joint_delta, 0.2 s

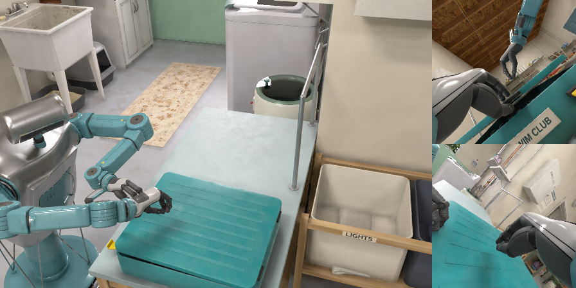R joints 145 35 -122 64 -8 43 119, 740 -143 992, 26 43 -87, 45 74 50, 0, tips 15 42 124, 22 52 126, 4 53 125. L joints 120 9 -102 117 -3 -94 102, 616 -79 924, 83 -21 -52, -50 13 -85, 18, tips 15 -30 124, 21 -63 125, 4 -63 125. Torso joints 69. Base. Camera 1222 -974 1893, -28 77 -57, 95 31 -4

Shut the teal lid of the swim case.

R502501500501500500501500t501504500i499496499m500501500 L502497491502494495506498t500499500i500500500m500500500 B500500500
